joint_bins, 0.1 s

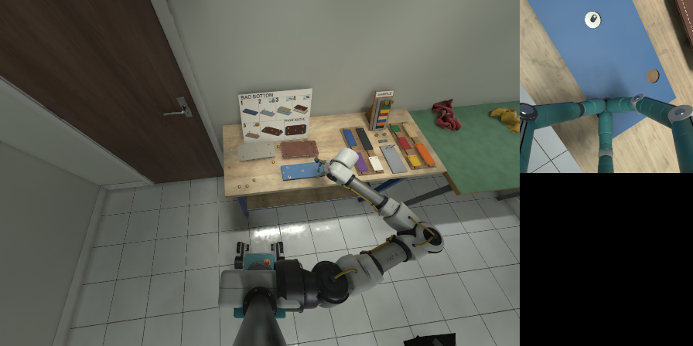R joints 78 73 -72 124 76 -82 101, 566 -347 874, 25 5 -97, 61 -78 12, 1, tips 0 -8 199, 6 3 199, -6 3 199. Torso joints 276. Base. Camera 124 -10 1780, 44 1 -90, 1 -100 -1

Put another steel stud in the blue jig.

132 119 127 116 137 116 125 0 128 128 128 128 128 128 128 128 128 128 128 128 128
